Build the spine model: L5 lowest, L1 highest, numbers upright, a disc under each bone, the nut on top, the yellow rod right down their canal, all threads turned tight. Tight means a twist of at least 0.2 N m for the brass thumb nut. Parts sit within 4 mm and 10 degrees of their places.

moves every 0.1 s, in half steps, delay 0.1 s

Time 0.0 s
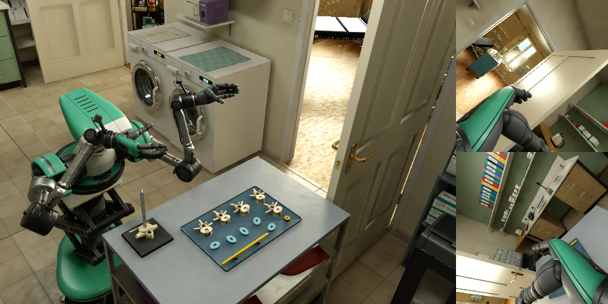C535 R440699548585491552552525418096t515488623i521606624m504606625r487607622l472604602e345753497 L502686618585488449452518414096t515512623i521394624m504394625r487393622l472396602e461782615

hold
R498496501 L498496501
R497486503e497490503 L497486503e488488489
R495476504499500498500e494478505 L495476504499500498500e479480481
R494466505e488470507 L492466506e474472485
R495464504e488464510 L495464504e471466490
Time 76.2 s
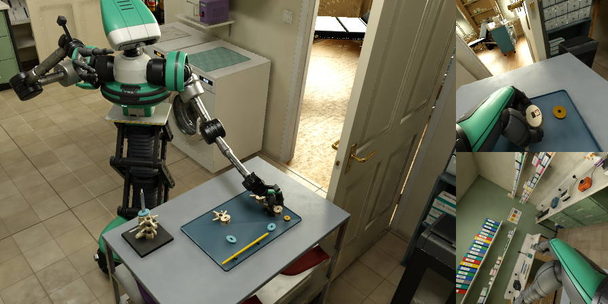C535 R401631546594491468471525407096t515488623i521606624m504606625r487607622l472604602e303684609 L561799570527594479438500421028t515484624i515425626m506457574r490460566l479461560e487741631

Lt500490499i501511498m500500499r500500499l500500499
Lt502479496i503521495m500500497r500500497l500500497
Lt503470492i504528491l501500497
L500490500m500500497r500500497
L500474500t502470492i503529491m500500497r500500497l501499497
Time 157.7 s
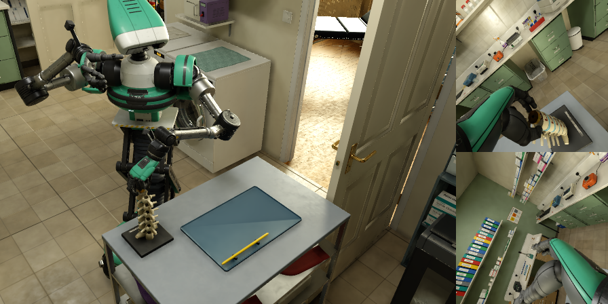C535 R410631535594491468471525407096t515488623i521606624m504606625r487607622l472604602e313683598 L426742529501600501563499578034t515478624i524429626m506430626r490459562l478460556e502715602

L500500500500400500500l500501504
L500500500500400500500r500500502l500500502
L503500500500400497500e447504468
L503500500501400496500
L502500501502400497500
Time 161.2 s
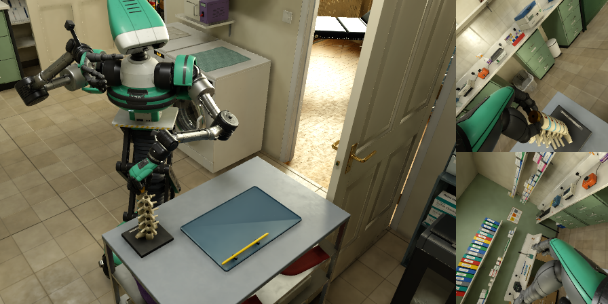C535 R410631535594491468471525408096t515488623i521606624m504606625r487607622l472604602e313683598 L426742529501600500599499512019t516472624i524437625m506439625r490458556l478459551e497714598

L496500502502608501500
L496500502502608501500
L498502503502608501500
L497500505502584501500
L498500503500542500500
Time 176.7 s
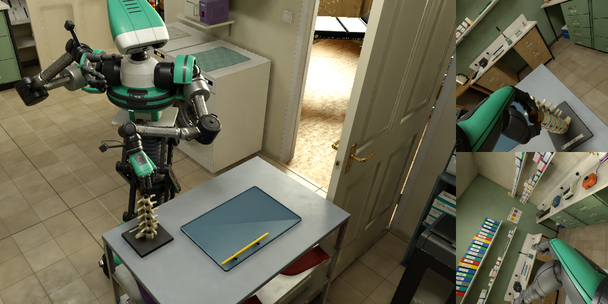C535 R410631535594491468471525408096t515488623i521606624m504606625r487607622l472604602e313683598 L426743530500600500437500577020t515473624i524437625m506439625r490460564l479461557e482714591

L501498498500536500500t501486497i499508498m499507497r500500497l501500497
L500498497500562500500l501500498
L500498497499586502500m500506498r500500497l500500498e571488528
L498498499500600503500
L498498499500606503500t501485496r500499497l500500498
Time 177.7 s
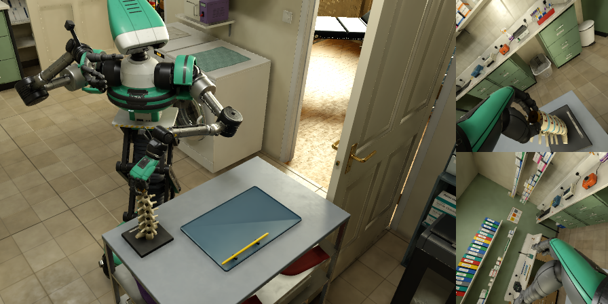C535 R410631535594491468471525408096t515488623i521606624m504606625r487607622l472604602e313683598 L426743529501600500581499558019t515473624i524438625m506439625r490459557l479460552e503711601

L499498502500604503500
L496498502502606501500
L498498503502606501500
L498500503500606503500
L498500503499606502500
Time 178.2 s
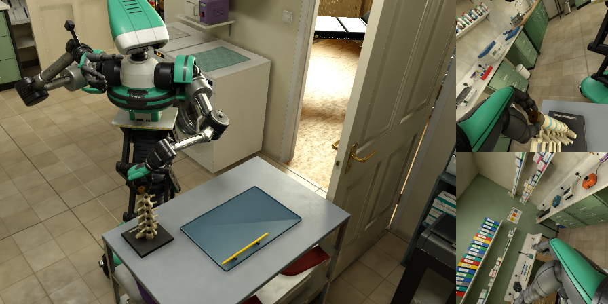C535 R410631535594491468471525408096t515488623i521606624m504606625r487607622l472604602e313683598 L425743530500600501593501464019t515473624i524438625m506439625r490458556l478459551e485708590

L499498504500582500500
L498498503501540498500
L498498503500512497500
hold
Lm500504498r500499499
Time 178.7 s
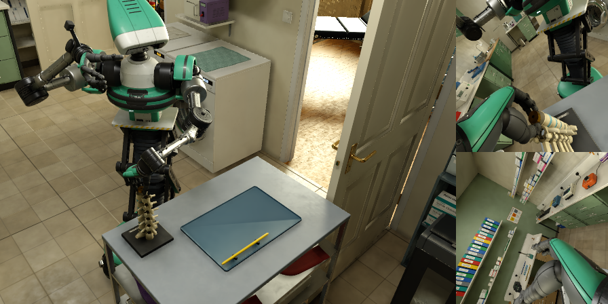C535 R411631535594491468471525408096t515488623i521606624m504606625r487607622l472604602e313683598 L425743530499600501573501432019t515474624i523439625m506440625r490458556l478459551e473703585

L499498502498492499500t500492498i500503499m500502499r500499500e513496499
L499498502498482499500t501500500i500499500m500501500r500501500
L499498502501462498500t500501500m500499500r500501500
L500500500501438498500t500501500i500498500m500498500
L503500500500418500500t501501500i500497500m500497500
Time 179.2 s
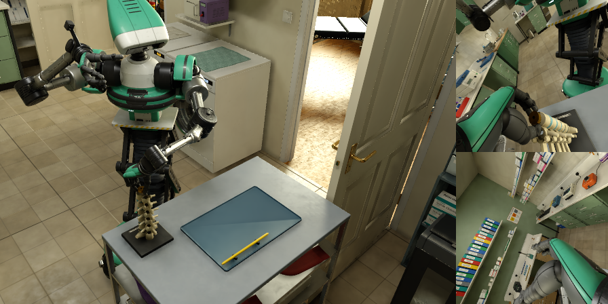C535 R410631535594491468471525408096t515488623i521606624m504606625r487607622l472604602e313683598 L425743530500600501589500455023t514476624i524437625m506439625r490458556l478459551e482706588

L503500500500408500500t501502500i500497500m500497500
L503498500500402500500t501504500i500493500m500492500r500501502l500500502
L501498498498402499500t500502500r500501506l500501503e574506544
L501500498498402499500t500499500r500500505l501502506
L501500498500402500500r500500503l500501504
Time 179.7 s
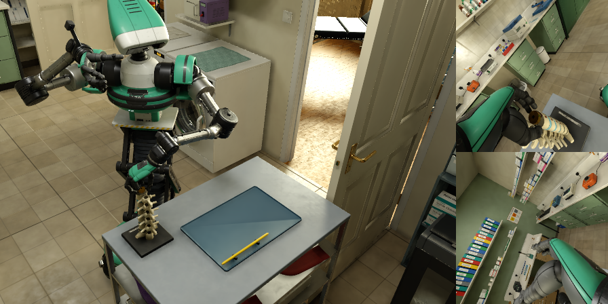C535 R410631535594491468471525407096t515488623i521606624m504606625r487607622l472604602e313684598 L425743529501600501591499541034t515479624i524430625m506430625r490459561l478460554e501710599

L501500498500404500500m501499500r500500502l500500502
L502500501498404499500r500500502l500500502
L502500501498402499500r500500502
L501500498498402499500r500500502
L501498498500402497500r500500502l501500501
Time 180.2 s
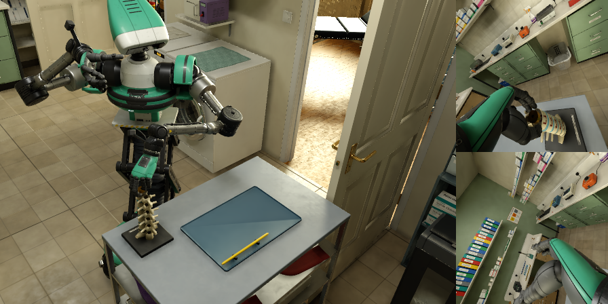C535 R410631535594491468471525407096t515488623i521606624m504606625r487607622l472604602e313683598 L426743529500600501523500597033t515477624i524430625m507429625r490459564l478461558e502711600

L500498500501402498500r500500502l501500501
L502500501501402498500e431504462
L502500501501404496500l500500501
L502498501501426496500
L500498503500462497500
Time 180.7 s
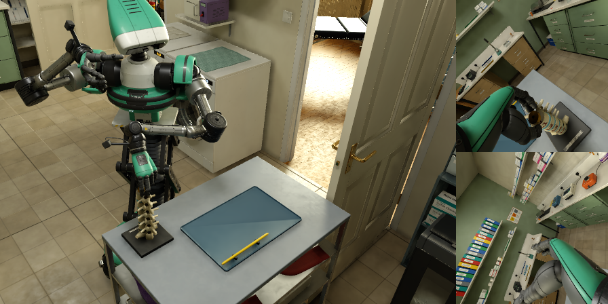C535 R410631535594491468471525408096t515488623i521606624m504606625r487607622l472604602e313684598 L426743529499600500440500580033t515477624i524430625m507429625r490459566l478461559e485713591

hold
L500500503501500498500
hold
L500500500t500495500i500505500m500505500
hold
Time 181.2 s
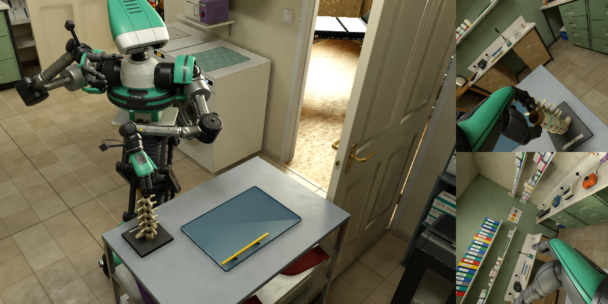C535 R410631535594491468471525408096t515488623i521606624m504606625r487607622l472604602e313684598 L426743530500600500438500579031t515476624i524431625m507430625r490459566l478461559e484713591

Lt500495500i500505500m500505500
Lt500501500i500505500m500505500
Lt500501500i500505500m500505500
Li500505500m500505500
Lt500497500i500501500m499500500
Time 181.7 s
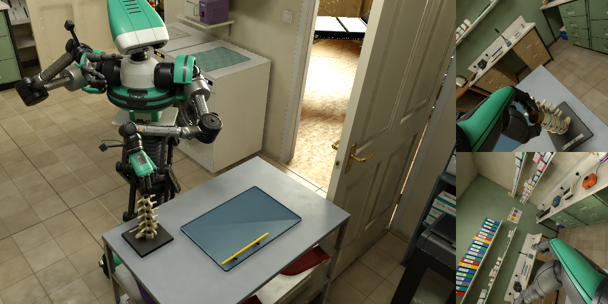C535 R410631535594491468471525408096t515488623i521606624m504606625r487607622l472604602e313684598 L426743529500600500438500579023t515475625i524437626m507438625r490459566l478461559e484713591

Lt501491498i499503499m499502499r500500499l501500499
Lt501486497i499505498m500504498r500500497l501500497
Lt502484495i499507497m500506497
L500500500500512500500t501490498i499506498m500504498r500500497l501500497
L501500498500534500500r500500497l500500498
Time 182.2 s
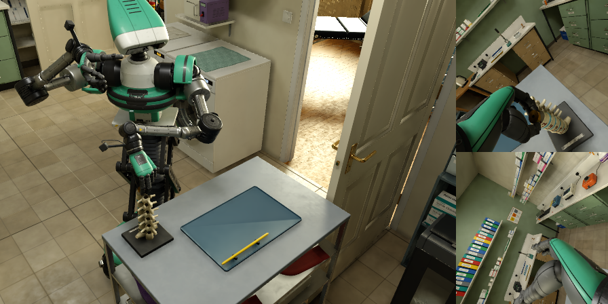C535 R410631535594491468471525408096t515488623i521606624m504606625r487607622l472604602e313684598 L426743530500600500444500583020t515473624i524437625m506438625r490459562l479461556e485713591

L500500497500562500500m500503499l500500498
L498500499500586503500r500500497l500500498e570488529
L498500499500600503500t501488497m500503499l500499498
L498500499499604502500t501487496i499506498m500504498r500499497l500499498
L497500500499604502500t501486496i499507498m500505498l500499498
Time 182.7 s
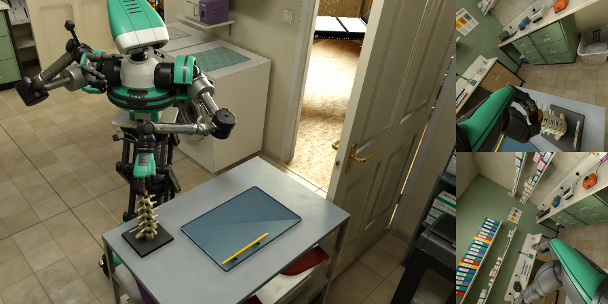C535 R411631536594491468471525407096t515488623i521606624m504606625r487607622l472604602e313684598 L426743529501600501516499599020t515473624i524437625m506439625r490459559l478460553e501711599

L497500500500604503500r500499498l500499498
L497500500500604503500i499508498r500499498
L497498500500604503500l500499499
L497500500500604503500
L498500503500604503500
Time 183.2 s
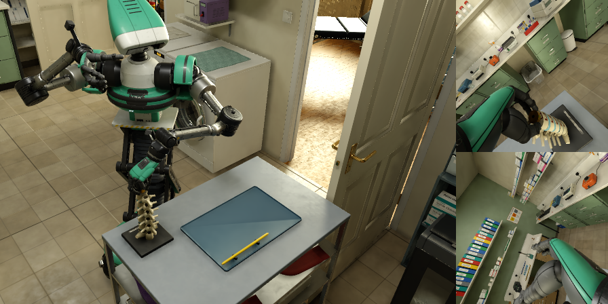C535 R410631535594491468471525408096t515488623i521606624m504606625r487607622l472604602e313684598 L426743529501600501594499533019t515472624i524437625m506439624r490458556l478458551e502710599

L498500503500604503500
L498498503499606502500
L498500503499606502500
L498500503500604500500e398458453
L497498505500580500500
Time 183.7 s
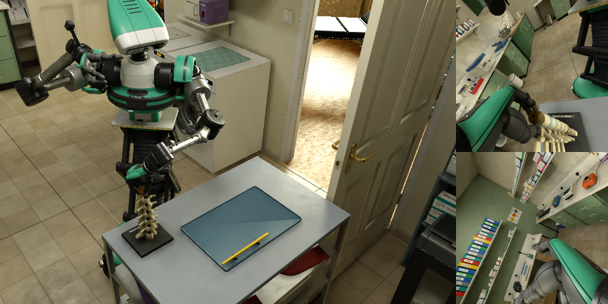C535 R411631535594491468471525408096t515488623i521606624m504606625r487607622l472604602e313683598 L425743530499600500585501448019t515473624i524438625m506439624r490458556l478458551e480705587

L498498503500540500500
hold
hold
hold
L499500502500488497500t500492498i499503499m500502499
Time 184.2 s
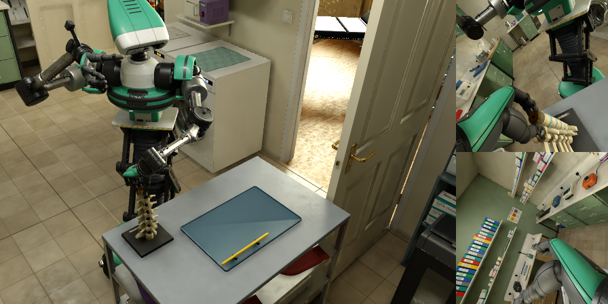C535 R411631535594491468471525408096t515488623i521606624m504606625r487607622l472604602e313684598 L425743530499600501575501433019t515473624i524439625m506439624r490458556l478458551e474702585

L499500502500472497500t501500500i500499500m500501500
L499500502500448497500t500501500m500499500
L500500500498426499500t501501500i500498500m500498500
L503500500500412500500t501501500i500497500m500497500e586524541
L503498500500406500500t501501500i500497500m500497500
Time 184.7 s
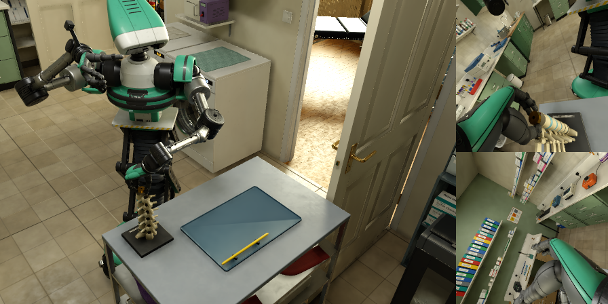C535 R410630535594491468471525408096t515488623i521606624m504606625r487607622l472604602e313683598 L425743530500600501599500489025t515477624i524436625m506437624r490458556l478458551e490708592

L503498500498404499500t500503500i500493500m500493500r500500503l501502502
L501500498498404499500t500502500m500493501r500501504l500501503
L501500498500404500500t499500500r500502507l501502506
L501500498500404500500t500499500l500501504
L503500500498404499500r500501504
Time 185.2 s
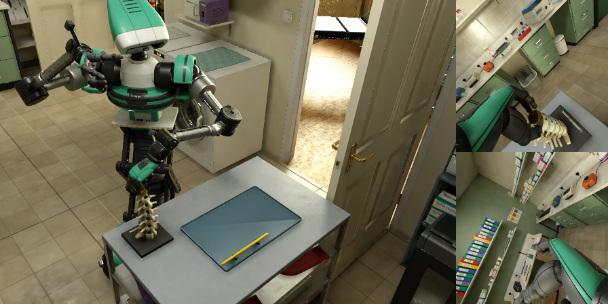C535 R410631535594491468471525408096t515488623i521606624m504606625r487607622l472604602e313683598 L425743529501600501576499565033t515478624i524429625m506430625r490460563l479460556e504709601

L502500501498404499500l500500502
L500498500498404499500r500500502l501501502
L500500500498404499500l500500502e466506476
L501498498500404497500l500500502
L503500500500404497500l500500501
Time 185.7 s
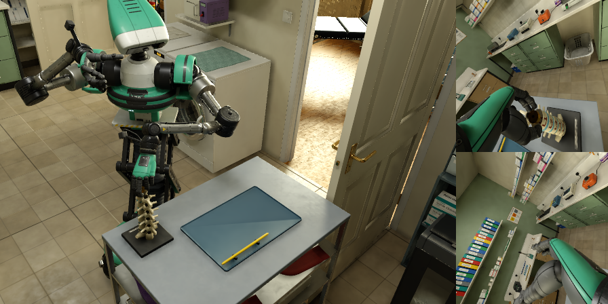C535 R410631535594491468471525408096t515488623i521606624m504606625r487607622l472604602e313683598 L426743529499600501496499600033t515478624i524429625m506430625r490460565l478461559e498710597

L502498501500404497500e429504462
L500498503500410497500
L500498503501444496500
L499500502502480497500
hold
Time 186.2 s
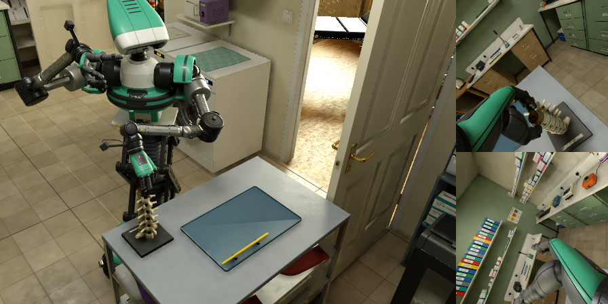C535 R410631535594491468471525408096t515488623i521606624m504606625r487607622l472604602e313683598 L426743529500600500439500579033t515478624i524429625m506430625r490460566l478461560e485711591

L502498501
hold
hold
hold
hold
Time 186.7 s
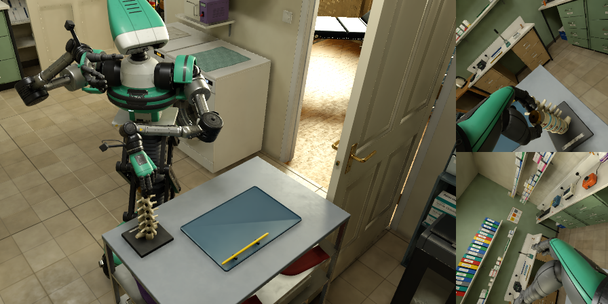C535 R410631535594491468471525408096t515488623i521606624m504606625r487607622l472604602e313683598 L426743529500600500439500579033t515478624i524429625m506430625r490460566l478461560e484711591

hold
Lt500497500i500503500m500503500
Lt500495500i500505500m500505500
Lt500495500i500505500m500505500
Lt500495500i500505500m500505500
Lt500501500i500505500m500505500
Li500505500m500505500
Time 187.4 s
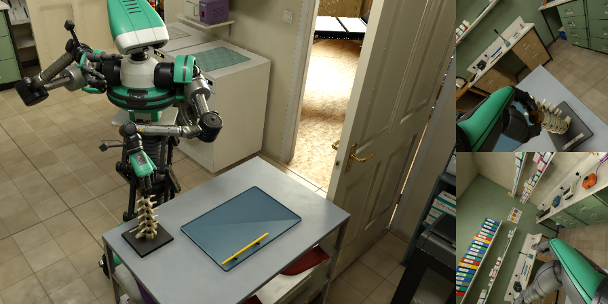C535 R410631535594491468471525408096t515488623i521606624m504606625r487607622l472604602e313683598 L426743530500600500439500580023t515474625i524436625m506436625r490460566l478461560e484711591

Li500501500m500506500
Lt500494499i499502499m500502499
Lt501488498i499504499m500503498r500499498l500500498
Lt501487497i499505498r500500497l501500497
L499498502500504500500m500504498
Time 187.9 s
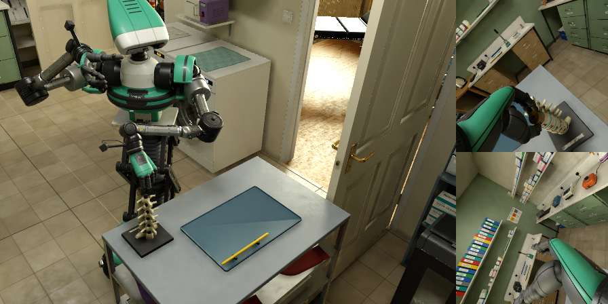C535 R410631535594491468471525408096t515488623i521606624m504606625r487607622l472604602e313683598 L426743529500600500439500579020t515473625i524438625m506439625r490460564l478461558e484711591

L500498500500522500500i499506498m500506497r500500497l501499497
L501498498499548502500i499507498r500500497
L500498497499574502500t500489498l500499498
L498498499499592502500t500487497r500500497l500500498e572486533
L497498500500602503500t501485496m499506498l500500498
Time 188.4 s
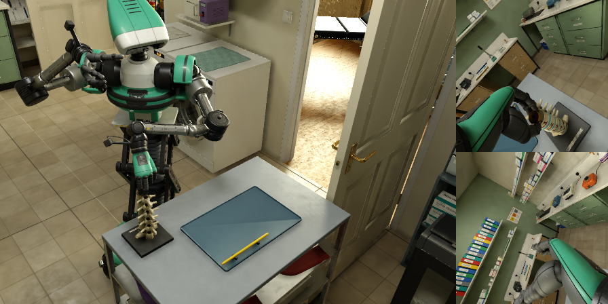C535 R410631535594491468471525407096t515488623i521606624m504606625r487607622l472604602e313683598 L426743529500600500478500598020t515474625i524439625m507439625r491460560l479460555e496710596

L497498500500604503500t501484496i499507498r500499497l500499498
L497498500499604502500l500499498
L497498500499604502500m500507497
L497498500500602503500r499499499l500499499
L497498500500602503500
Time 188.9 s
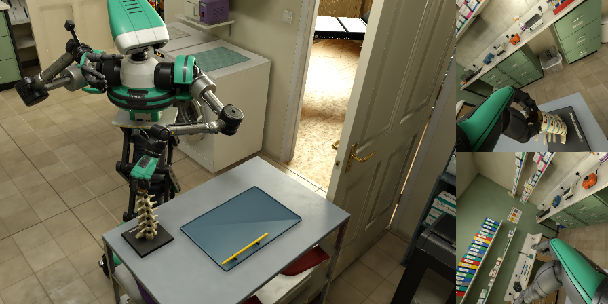C535 R410631535594491468471525408096t515488623i521606624m504606625r487607622l472604602e313683598 L426743529501600500575499566019t515472624i524438625m506439625r490459557l478459551e505708601

L496498502500604503500
L498498503500604503500r500498499
L498500503500604503500
L498500503499604502500
L497500505499604502500
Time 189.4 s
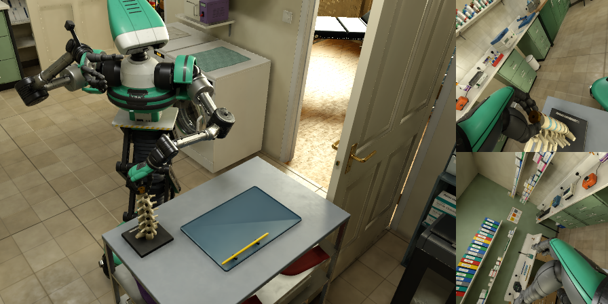C535 R410631535594491468471525408096t515488623i521606624m504606625r487607622l472604602e313683598 L425743530500600500597500475019t515473624i524438625m506439625r490457556l478458551e489707591

L498500506500596500500
L498498503500560500500e437468475
L498498503501522498500
hold
hold
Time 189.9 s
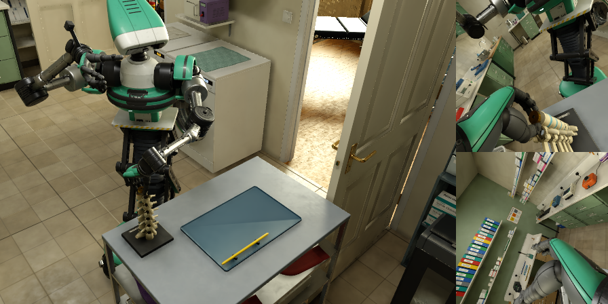C535 R410631535594491468471525408096t515488623i521606624m504606625r487607622l472604602e313684598 L425743530499600501575501434019t515474625i524439625m506440625r490457556l478458551e475702585

L499500502498488499500t501487497i499504499m500504499
L499500502500472497500t501496499i500501499m500501499
L499498502500448497500t500501500i500499500m500499500
L500500500500426497500t501501500i500499500
L503500500500406500500t501501500i500498500m500498500
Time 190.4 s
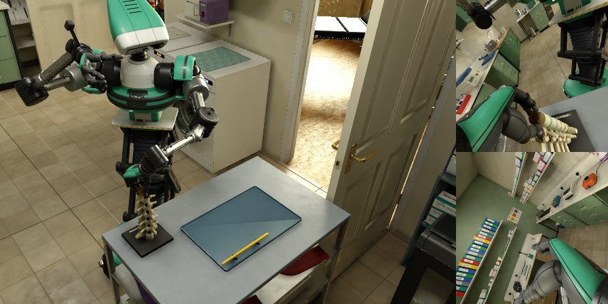C535 R410631535594491468471525408096t515488623i521606624m504606625r487607622l472604602e313684598 L425743530501600500591500458022t514476625i524438625m506439625r490457556l478458551e486706589

L503500500500394500500t501502500i500497500m500497500e592516550
L503498500498390499500t501504500i500493500m500493500r500501501l500501501
L503500500498390499500t501503499i500493500m500492500r500501502l500500503
L500502500499392502500t501500499r500502506l500501504e543506533
L500500500499394502500t500498500r500501504e520514521
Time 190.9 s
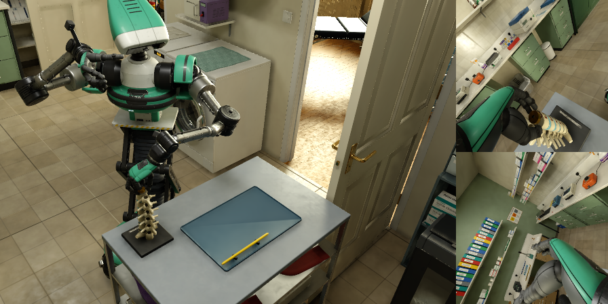C535 R410631536594491468471525407096t515488623i521606624m504606625r487607622l472604602e313683598 L426743530501600501585498552033t515479624i524431625m506431625r490458557l478459553e504708601

L501500498498394499500r500501507l501502505
L501498498497390498500r500501505
L503498500497390498500r500501503
L502498501498390499500r500500502l500500501e443504463
L500498500500390497500l500500501
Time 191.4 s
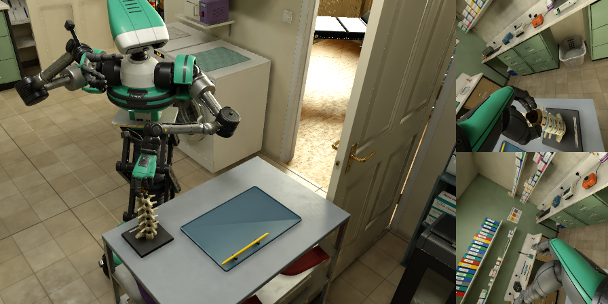C535 R410631535594491468471525408096t515488623i521606624m504606625r487607622l472604602e313683598 L426743530499600501491499600033t515477625i524430625m506429625r490460565l479461559e497711597

L500498500498394496500e419500458
L500496500498430496500
hold
hold
L503498502500498500500
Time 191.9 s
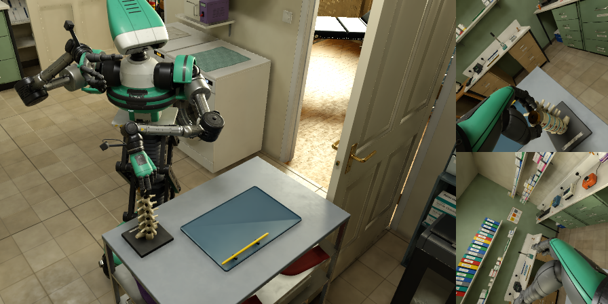C535 R410631535594491468471525408096t515488623i521606624m504606625r487607622l472604602e313683598 L426743529500600500443500582033t515477625i524430625m506429625r490460566l479461559e486711591

hold
hold
L498500499t500497500i499501501m500502501
Lt500494500i499504501m500504501
Lm500505500
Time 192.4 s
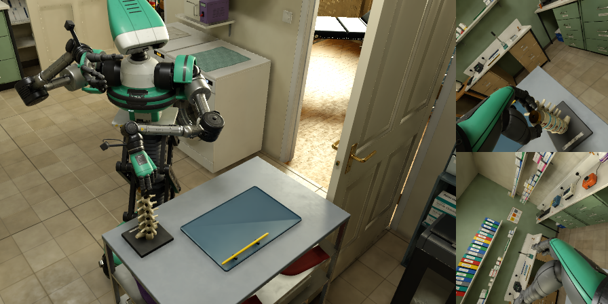C535 R410631535594491468471525408096t515488623i521606624m504606625r487607622l472604602e313683598 L426743529500600500443500582029t515475625i524431626m506431626r490459566l479461559e486711591

Lt500495500i500506500m500506500
Lt500500499i500507500m500506500
Li500507500m500506500
Li500502499m500506499
Lt501492499i500503499m500502499r500500499
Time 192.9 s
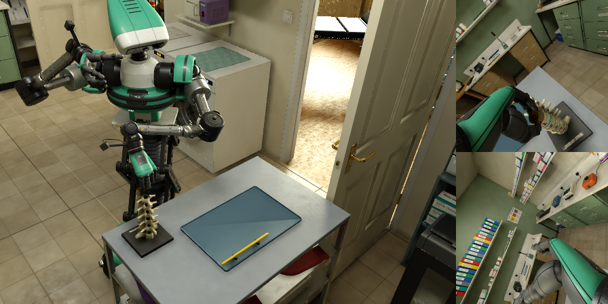C535 R410631535594491468471525408096t515488623i521606624m504606625r487607622l472604602e313683598 L426743529500600500443500582022t515475624i524437627m506438626r490459566l479461559e486711591

Lt501486497i499505498m500503498r500500497l500500498
Lt501484497i499506498m500504498l501500497
L499500502500504500500i499507498r500500497
L500500500500522500500m499506498r500500497l501499497
L500498500500544500500i499508497m499506497r500500497
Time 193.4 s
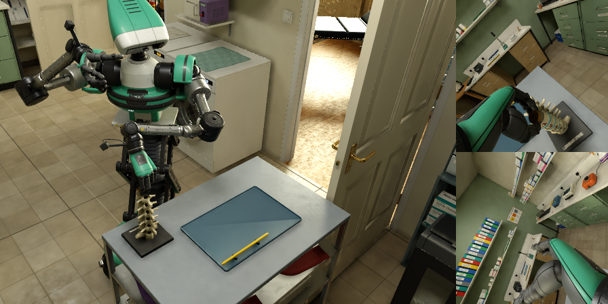C535 R410631535594491468471525408096t515488623i521606624m504606625r487607622l472604602e313683598 L426743530500600500446500584019t515472624i524437626m507438626r490460563l479461557e487711592

L498498499500570500500r500500497l500500498
L498500499499590502500t501485496m500506497r500500497l500500498
L498500499500598503500l500500498
L498498499500598503500r500499497l500499498e556486532
L497500500499600502500i498508498l500499498
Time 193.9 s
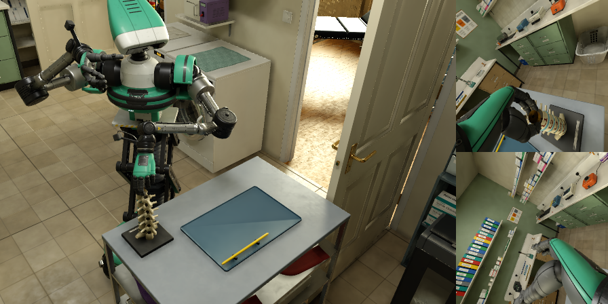C535 R411631536594491468471525407096t515488623i521606624m504606625r487607622l472604602e313684598 L426743529501600501526499596019t515472624i524438625m506439625r490459558l479460553e502709600

L497500500499600502500
L497500500500600503500r499499499l500499499
L497500500500600503500
L497500500500600503500
L499500502500600503500
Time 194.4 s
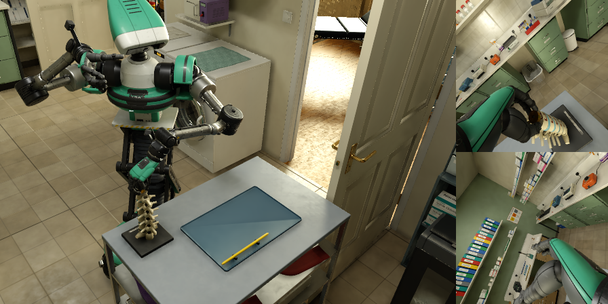C535 R410630535594491468471525408096t515488623i521606624m504606625r487607622l472604602e313684598 L426743529501600501590499544019t515472624i524438625m506439625r490458556l478458551e501708599

L498500503499600502500
L498500503499600502500
L498500503500600500500
L497500505500596500500
L497500505500562500500
